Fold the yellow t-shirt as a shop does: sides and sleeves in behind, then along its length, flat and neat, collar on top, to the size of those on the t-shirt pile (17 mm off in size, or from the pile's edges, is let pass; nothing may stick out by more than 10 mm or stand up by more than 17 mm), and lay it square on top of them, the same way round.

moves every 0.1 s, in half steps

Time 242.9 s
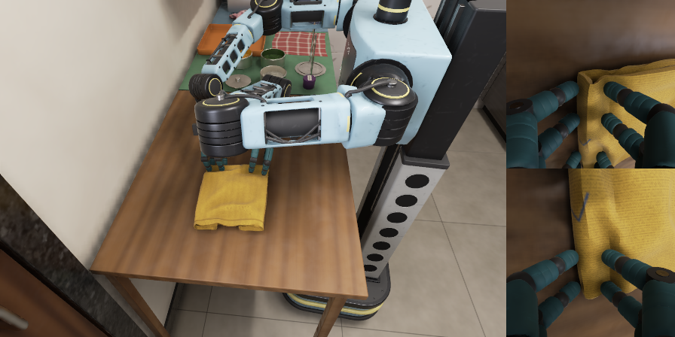C547 R472662404506592462488463408021t518481631i519518631m481518631r481481631e511588485 L502662401479591465494463408019t518518630i519483630m481483630r481517630e488587354

R502500498t500507498i500489496m500489497r500511497 L500502494t500494498i500509497m500510497r500491497
R502502496t500515494i500477490m500478491r500522491 L502500492t500485494i500522490m500522490r500478490
R502502494t500523489i500466481m500467481r500534481 L502500494t500476487i500535478m500535478r500465478
Rt500523488i500467478m500467478r500533478 L502500494t500477488i500533479m500532479r500467479
R500500496r500531479 L502502494i500530480r500468479
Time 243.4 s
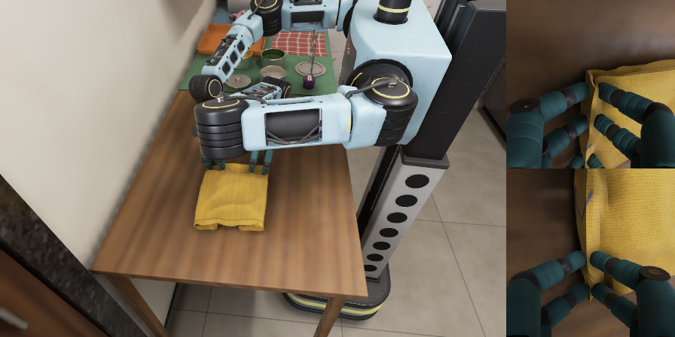C547 R472663403506592462488463408001t518489628i519507627m481508628r481491628e511589484 L502663400479591465494463407003t518511628i519492627m481491628r481510628e488587353

R502500496
R502502494t500522488 L500502496r500468478
R502502494 L500502496
hold
L502500498
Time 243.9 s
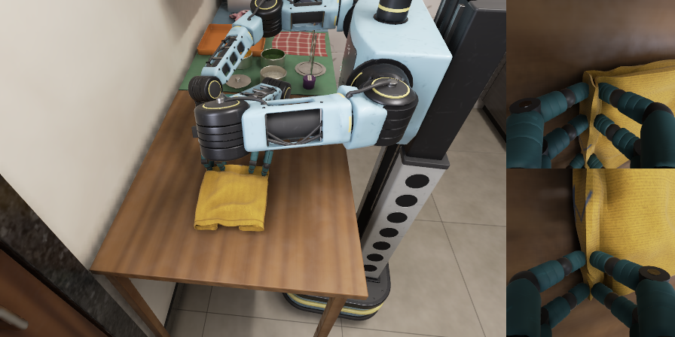C547 R472663402506592462488463408001t518489628i519506627m481508628r481492628e510589483 L502663399479591464494463408003t518511628i519492627m481491628r481510628e488587352

L502500498
hold
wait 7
R502490498 L502492498
R502480498 L502482498
R502470500502500500500 L502470500502502500500
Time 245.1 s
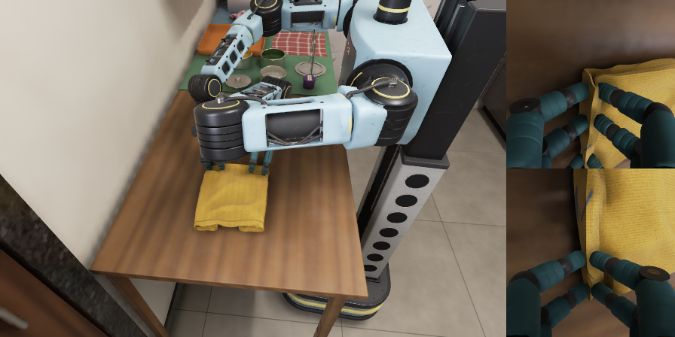C547 R472661402506592462488463408001t518489628i519506627m481508628r481492628e510588483 L502661399479591465493463407003t518511628i519492627m481491628r481510628e488587351

R502462500 L502462500e502476492
R502456500502500500500 L502458500502500500500e502470490
R502454500502500500500 L502454500502500500500e502470486
R502452500 L500452500
R502452500502500500500 L502452500502500500500
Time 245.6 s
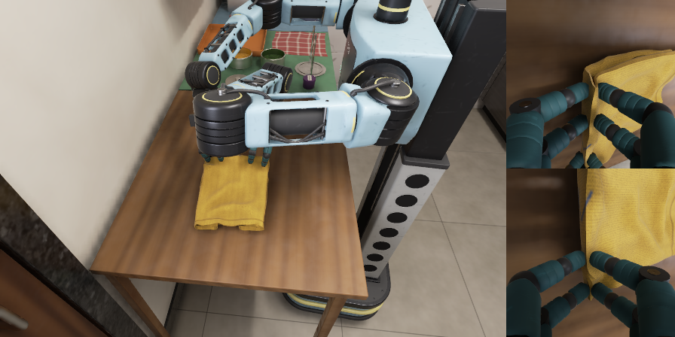C547 R472652402506593463488464407001t518489628i519506627m481508628r481492628e511583484 L501651399479592467493465407003t518511628i519492627m481491628r481510628e488581348

R502452500 L502454500
R502456500502500500500e502476498 L502458502
R502462502e502476498 L502464502500500500500
R502470502502500500500 L502470502
R502480502 L502480500
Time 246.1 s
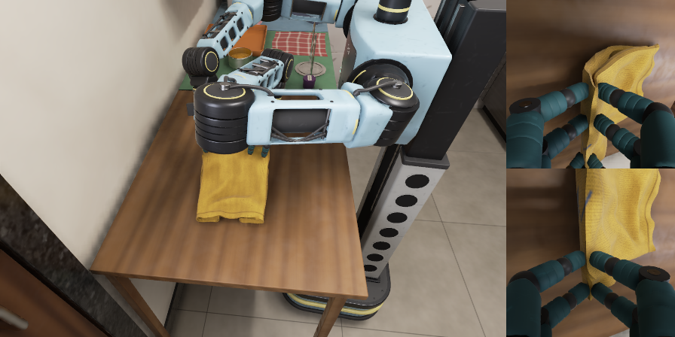C547 R472643402506593465488465407001t518489628i519506627m481508628r481492628e511578484 L501643399479592468493465406003t518511628i519492627m481491628r481510628e489577346

L502490500500500500500
R502496500
hold
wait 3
R502492500502500500500 L502492500502500500500
R502484500 L502484500504502500500
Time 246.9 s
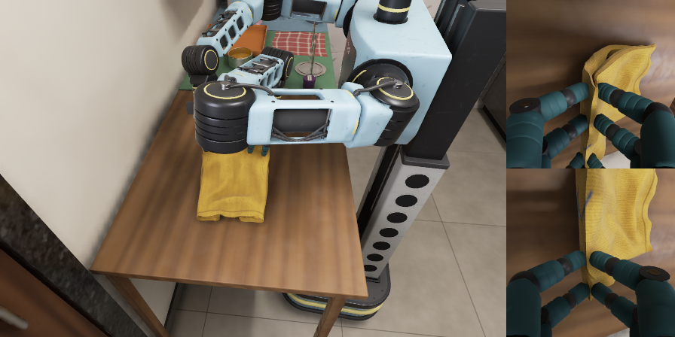C547 R472643402506593465488466407001t518489628i519506627m481508628r481492628e511577484 L501642399479592468493466406003t518511628i519492627m481491628r481510628e489576346

R502470498506500500500 L502472498506502500500
R502460498508500500500 L502460498508502498500
R504448498510500498500 L502448496510500498500m500531479
R502440498512500498500 L502440496512500498500
R502434496514498498500 L502434496512500498500
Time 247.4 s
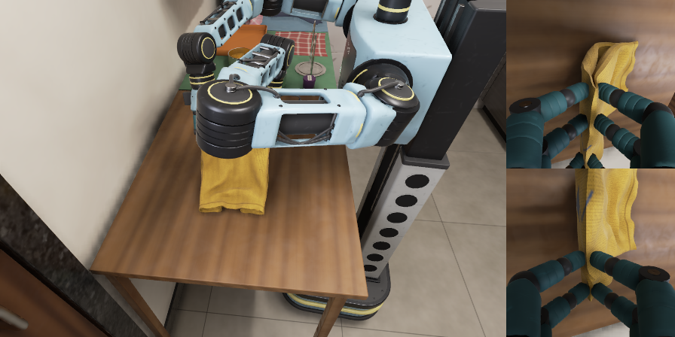C547 R472634402507595471488472405001t518489628i519506627m481508628r481491628e511573481 L501634398480595474492472404003t518511628i519492628m481491628r481510628e491573340

R502432496516498498500e508460460 L502432496514502498500
R502432496516498498500 L502432498514500498500
R502432496516498498500 L502434498514500500500
R504436496514496500500 L502438500514500500500
R504440498514496500500 L502440502514500498500e520478472
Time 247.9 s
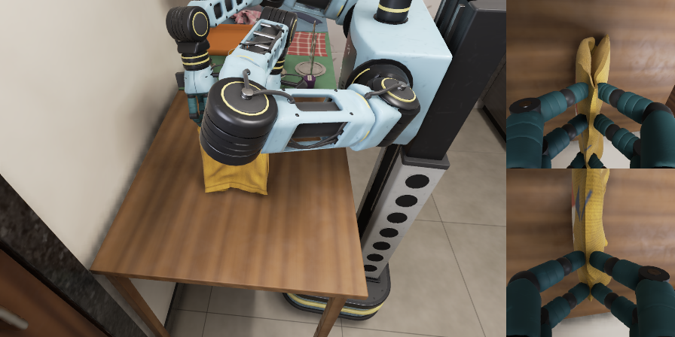C547 R471619401509598482489483402001t518489629i519506627m481508628r481491628e513565472 L501619398481597485491483402003t518511628i519492628m481491628r481510628e495568332

R504444502514498500500 L504444504514500498500
R506446506514500498500 L506444504512500498500
R508446510512502498500 L508448506512504498500
R510448516512506498500 L508450508510506498500i500531479
R510450520512508500500 L508452510510510500500
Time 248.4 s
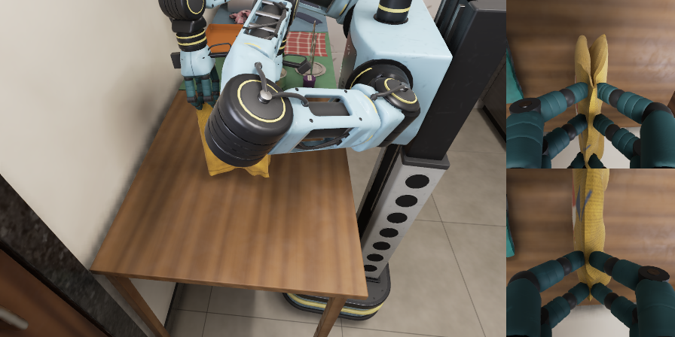C547 R472607402510599492489493401001t518488629i519506627m481508628r481491628e515560466 L502607399482598495489493401003t518510628i519491628m481491628r481509628e499564328

R512454524510510500500 L510452512510512500500
R512458524508512500500e510474500 L510458512508512500500
R512464524506512498500m500470479 L510464510506512498500t500479489m500532478
R510472520506510498500 L508472508504510498500
R508480514 L506480508504508500500
